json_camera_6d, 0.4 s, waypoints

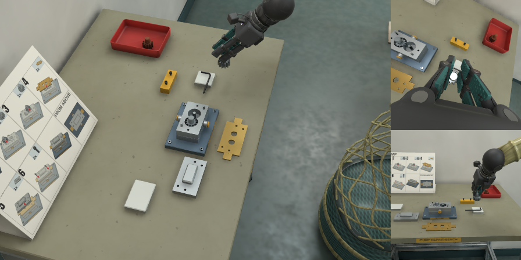R 80 -236 1477, -63 45 64, 11 -76 64, 17. Camera 1132, 0 -65 -76
{"arm": {"position": [0.080, -0.236, 1.477], "rotation": [-0.772, -0.470, -0.429, 0.106, -0.759, 0.642], "gripper": 0.017}}

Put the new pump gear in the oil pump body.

{"arm": {"position": [-0.002, -0.116, 1.402], "rotation": [-0.741, -0.566, -0.362, 0.252, -0.734, 0.631], "gripper": 0.000}}
